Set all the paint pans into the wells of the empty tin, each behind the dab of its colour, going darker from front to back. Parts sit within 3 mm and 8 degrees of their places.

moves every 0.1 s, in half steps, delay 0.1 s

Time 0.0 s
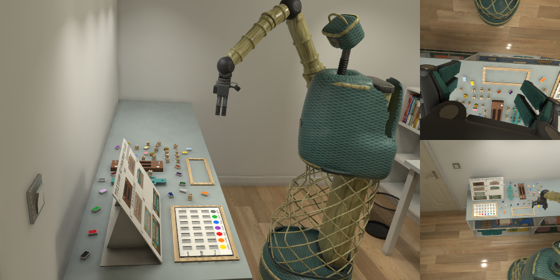C522 R527634665500600500493500400112e604504722

hold
B502500504
B507500514
B514500526
R497502495 B520501539
B526501551
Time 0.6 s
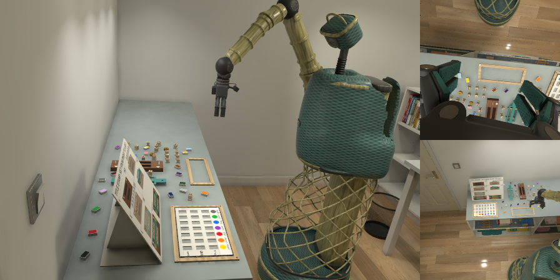C522 R523634656500600500498500400112e600504719

B531502559
R500500498 B535502568
B537502571
B538503573
B538503574
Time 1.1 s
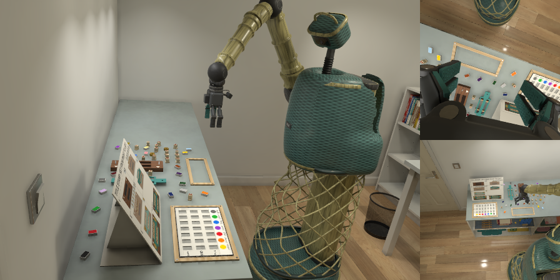C522 R515634616500600500523500403112e575504697

B537503570
B534502563
B530502555
B524501546
B519501535
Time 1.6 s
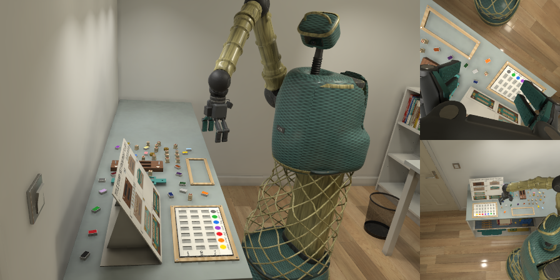C522 R517634576500600500546500411112e555504668

R500498502 B512501523
B505501510
R501498506
hold
hold
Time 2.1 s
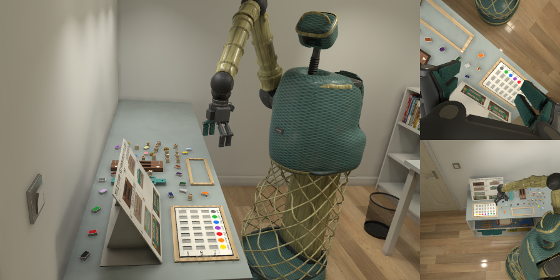C522 R519634568500600500551500414112e550504659

hold
hold
hold
hold
hold
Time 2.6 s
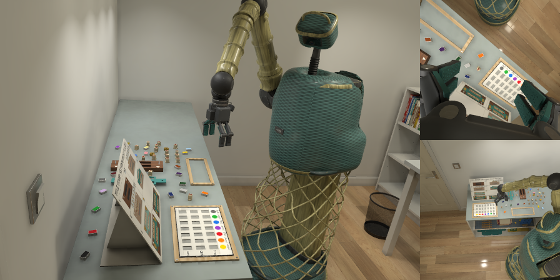C522 R519634567500600500551500414112e550504659

R495504505500500500460 B500500500
R489508514500500500460
R481514525500502500460
R473522536500504500461
R465530546500514500500
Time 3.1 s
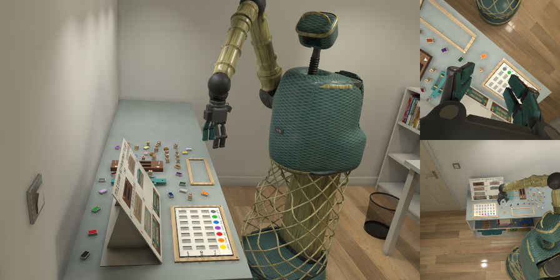C522 R515636571500600500550500413062e549504660

R457536557500526500500
R451546566500532500500
R446554569500536500500
R446562571500536500500e473514501
R449566566500536500500e471518494
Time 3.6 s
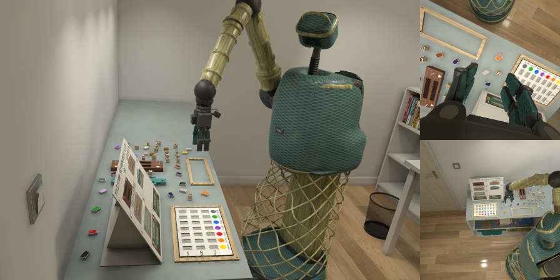C522 R502649588500600500525500403060e544505662

R457568557502534500500e472520485
R465564544502530502500
R476560532500526502500
R486552522500520500500
R492542511502510500500
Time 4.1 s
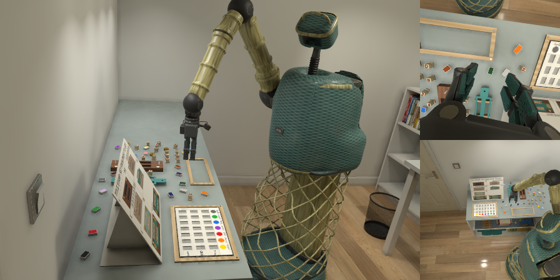C522 R492667601501600500496500400060e536511659

R497534504
R500524500500502502500
R500516500
R500510502500500500500
R500506500
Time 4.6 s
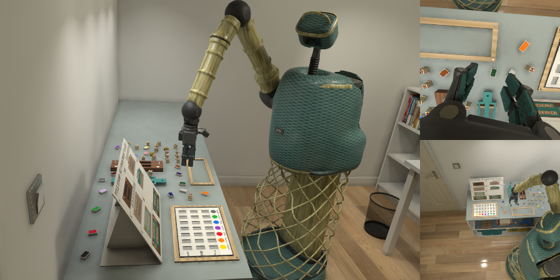C522 R491674602500600500493500400060e533516654

hold
hold
hold
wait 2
R498504498500500500474
R495510495
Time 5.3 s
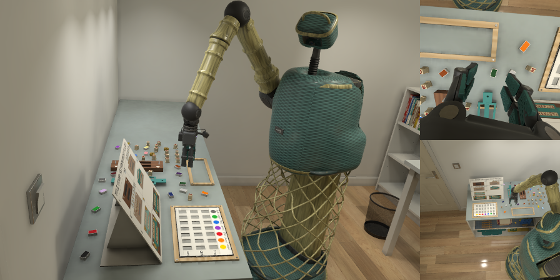C522 R491674602500600500493500400060e532516654

R492518490
R488524488
R490530490
R490536490
R492540490
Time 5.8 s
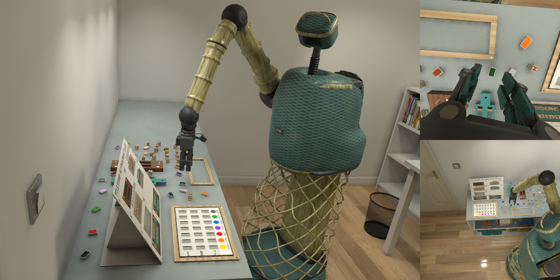C522 R489680600500600500493500400034e529521650

R493540493
R495536495
R497528495
R498520498
R500514500
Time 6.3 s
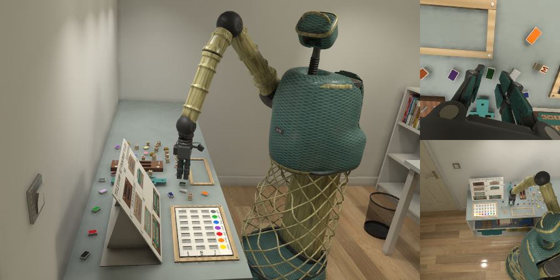C522 R487690598500600500493500400034e524528644

R500508500
R500504500
hold
hold
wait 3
R502512500500498500493
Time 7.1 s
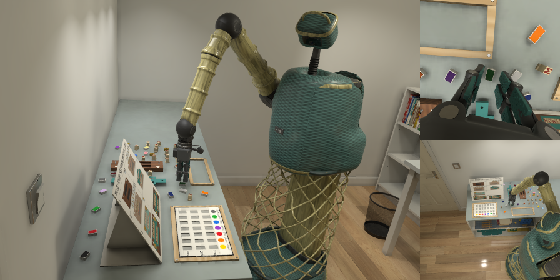C522 R487692598500600500493500400034e524530643

R502524500500494500500
R500530500
R500526500
R502518500
R502510500
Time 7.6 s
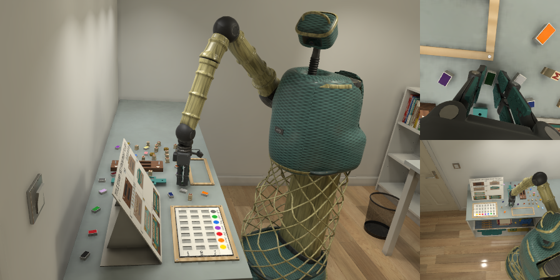C522 R487698598500600500496500400027e521533641

hold
hold
R500498500500500500473
hold
R500500500
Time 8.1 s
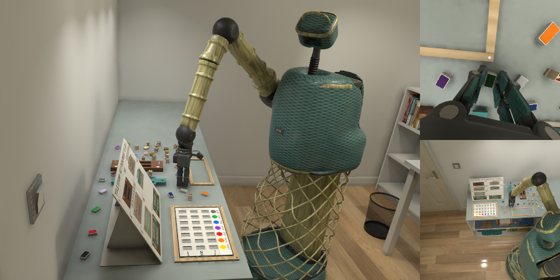C522 R487699598500600500496500400022e521534640

hold
hold
hold
R500492500e499496508
R500484500e502488511
R500472498e510480514
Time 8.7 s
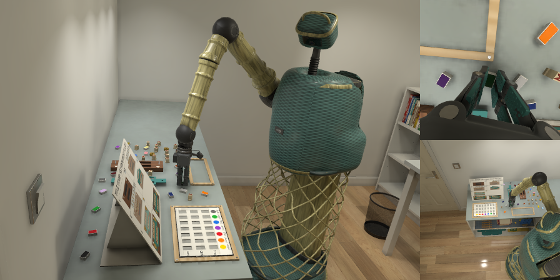C522 R487698598500600500496500400018e521534641

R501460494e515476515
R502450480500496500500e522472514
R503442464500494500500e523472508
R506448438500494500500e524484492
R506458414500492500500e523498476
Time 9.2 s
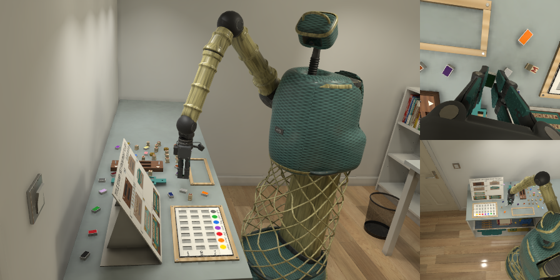C522 R487686592500600500498500400018e525527644

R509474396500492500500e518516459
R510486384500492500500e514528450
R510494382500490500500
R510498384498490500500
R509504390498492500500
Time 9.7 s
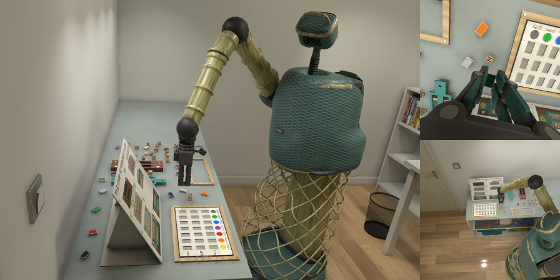C522 R490680562500600501507501400019e530532633

R507508398498492500500e485552463
R507516410498492500500e470556474
R505522421498494500500e468558478
R505530440498494502500e476554477
R504534456e479548484
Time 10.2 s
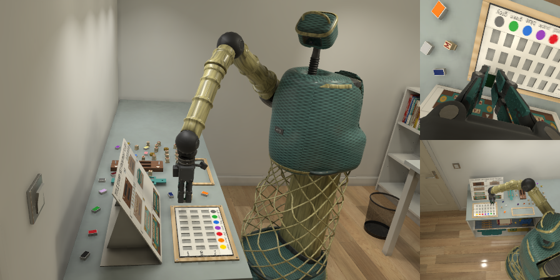C522 R492684537501600501514500401018e527547622

R502534476e475540493
R500530492e480528496
R498522498
R502516498500498500500
R502508500
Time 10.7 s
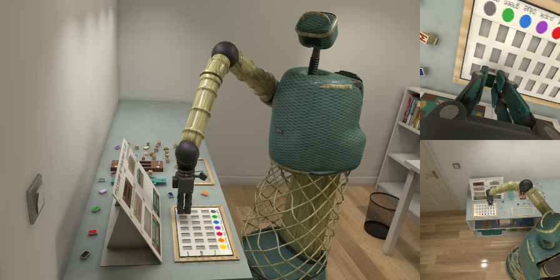C522 R493692532501600500515500401018e522557619

R500504502
hold
hold
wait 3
R502506500
R502514500
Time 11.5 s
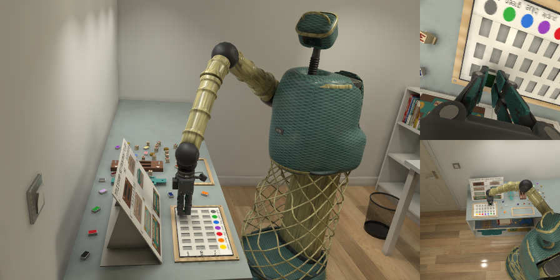C522 R493693532501600500516500401018e522558619

R502516500
R500512500
R500510502
R500510502
R500510500
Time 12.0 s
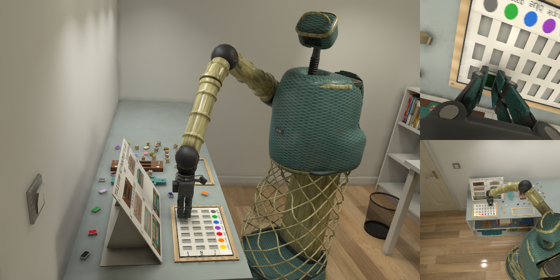C522 R493697532501600500516500401018e521560618

R500510500
hold
hold
R500502500500500500510
R500502500500500500505
hold
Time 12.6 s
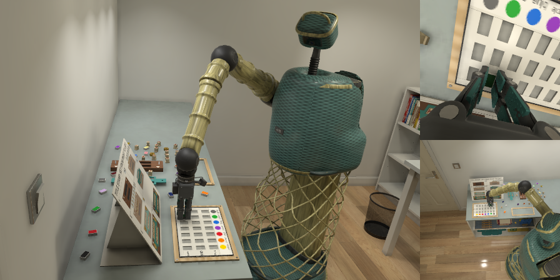C522 R493698532500600500516500401018e521561617

hold
hold
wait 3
R500492500
R500484500
R500474500
